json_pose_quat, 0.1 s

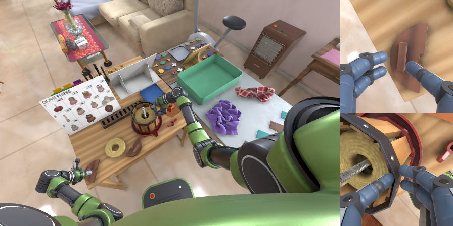R 594 -77 949, 9 29 -95, -28 -91 -31, 7, tips 0 -12 146, 12 12 147, -12 12 147. L 375 444 845, 39 13 -91, -25 -94 -24, 26, tips 0 22 145, 12 -21 147, -12 -21 146. Base. Camera 99 -18 1757, 49 -14 -86, -28 -96 0
{"right": {"position": [0.594, -0.077, 0.949], "rotation": [0.154, -0.977, 0.146, -0.024], "gripper": 0.007, "thumb": [0.000, -0.012, 0.146], "index": [0.012, 0.012, 0.147], "middle": [-0.012, 0.012, 0.147]}, "left": {"position": [0.375, 0.444, 0.845], "rotation": [0.096, -0.966, 0.149, -0.186], "gripper": 0.026, "thumb": [0.000, 0.022, 0.145], "index": [0.012, -0.021, 0.147], "middle": [-0.012, -0.021, 0.146]}, "base": [0.000, 0.000, 0.000]}

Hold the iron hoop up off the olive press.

{"right": {"position": [0.594, -0.076, 0.947], "gripper": 0.000, "thumb": [0.000, -0.006, 0.146], "index": [0.012, 0.007, 0.147], "middle": [-0.012, 0.007, 0.147]}, "left": {"gripper": 0.025, "thumb": [0.000, 0.021, 0.145], "index": [0.012, -0.021, 0.146]}}
